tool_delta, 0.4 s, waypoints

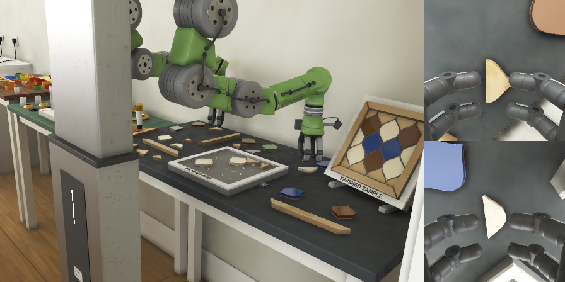R 321 425 1224, 0 100 0, -3 0 -100, 28, tips 18 -22 131, 18 22 131, -18 22 131, -18 -22 131. L 32 440 1695, 0 100 0, 17 0 99, 27, tips 19 21 130, 18 -22 131, -18 -21 131, -18 22 131. Base. Camera 463, 1 29 96, 100 -3 0

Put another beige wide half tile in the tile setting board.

R500500500500500500499t500500500i500500500m500500500r500500500 L500501518500500499501t500500501i500500500m500500500r500500500 B500500500
